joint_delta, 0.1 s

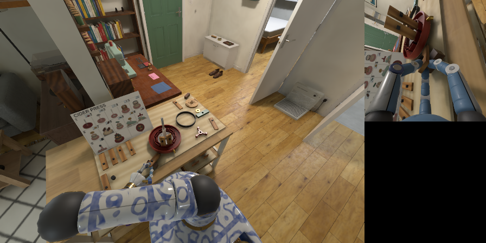R joints -69 69 -14 116 -60 54 -3, 391 92 66, 53 -75 -38, -22 32 -92, 11, tips 0 -14 147, 11 7 146, -12 7 147. Torso joints 592. Base. Camera 6 108 854, 55 -36 -75, -55 -83 0

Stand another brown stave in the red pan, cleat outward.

R491450506524513522479489t500513494i499492497m502491497
